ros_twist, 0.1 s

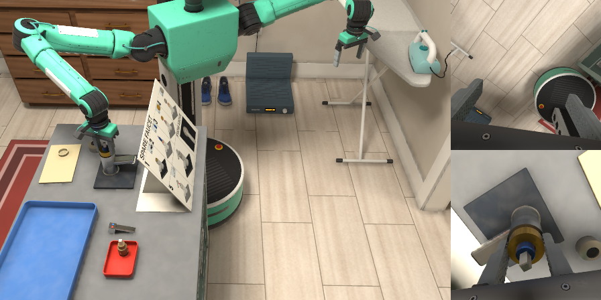R 382 -514 122, 0 -1 -100, -76 -65 0, 44. L 510 468 266, 0 0 -100, 0 -100 0, 110. Base. Camera 1519 -688 1187, -61 36 -70, 50 87 1

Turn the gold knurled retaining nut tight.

right_twist: {linear: {x: -0.001, y: 0.005, z: 0.000}, angular: {x: 0.01, y: 0.02, z: -2.09}}
right_gripper: {position: 0.034}
left_twist: {linear: {x: 0.000, y: 0.000, z: 0.000}, angular: {x: 0.00, y: 0.00, z: 0.00}}
left_gripper: {position: 0.110}
cmd_vel: {linear: {x: 0.000, y: 0.000}, angular: {z: 0.00}}
